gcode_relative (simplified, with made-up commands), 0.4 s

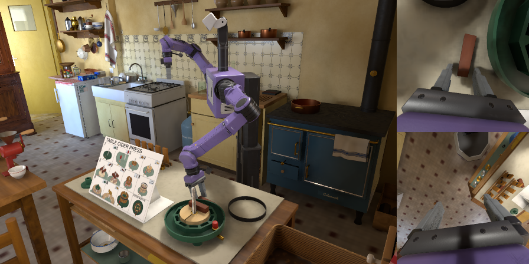R 370 -207 487, 0 0 -100, 0 100 0, 94. L 276 546 33, -18 19 -96, 74 68 0, 48. Base. Camera 391 1691 794, -10 -93 -35, -99 12 -4

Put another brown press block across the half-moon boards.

T2 G91 G1 X0.0 Y0.0 Z0.0 A0.0 B0.0 C0.0 S0.0
